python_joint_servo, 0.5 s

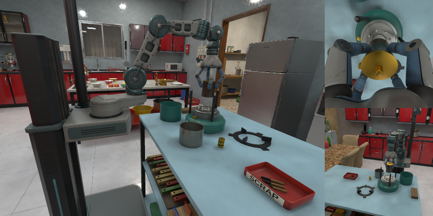R joints -18 31 18 83 0 80 16, 608 -39 253, 0 0 -100, 87 -49 0, 61, tips 0 -39 157, 41 0 157, 0 40 157, -39 0 157. Torso joints 578. Base. Camera 72 -758 374, 33 90 -29, 94 -34 2
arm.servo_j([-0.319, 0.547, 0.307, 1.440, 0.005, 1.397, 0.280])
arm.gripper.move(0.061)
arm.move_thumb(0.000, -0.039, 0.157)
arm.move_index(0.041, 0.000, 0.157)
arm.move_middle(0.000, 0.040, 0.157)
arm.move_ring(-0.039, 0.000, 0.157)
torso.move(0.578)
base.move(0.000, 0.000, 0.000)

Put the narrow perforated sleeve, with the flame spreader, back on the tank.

arm.servo_j([-0.343, 0.581, 0.349, 1.597, 0.002, 1.196, 0.273])
arm.gripper.move(0.046)
arm.move_thumb(0.000, -0.028, 0.153)
arm.move_index(0.022, 0.000, 0.152)
arm.move_middle(0.002, 0.022, 0.151)
arm.move_ring(-0.021, 0.000, 0.151)
